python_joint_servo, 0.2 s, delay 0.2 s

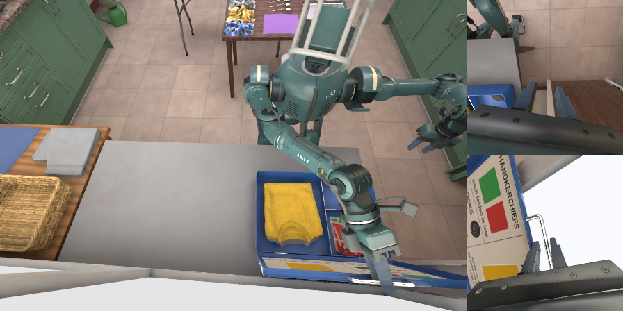R joints 114 -6 -79 26 79 -52 -65, 734 34 1222, 84 34 -43, 46 1 89, 21. L joints 99 97 -71 124 -74 113 -165, 277 419 973, 1 -2 -100, 25 97 -1, 41. Torso joints 279. Base. Camera 723 -242 1725, -46 -7 -89, -7 100 -5
right.servo_j([1.995, -0.106, -1.381, 0.452, 1.378, -0.912, -1.141])
right.gripper.move(0.021)
left.servo_j([1.720, 1.700, -1.235, 2.160, -1.293, 1.966, -2.880])
left.gripper.move(0.041)
torso.move(0.279)
base.move(0.000, 0.000, 0.000)

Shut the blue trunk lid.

right.servo_j([1.994, -0.095, -1.388, 0.477, 1.366, -0.908, -1.113])
right.gripper.move(0.015)
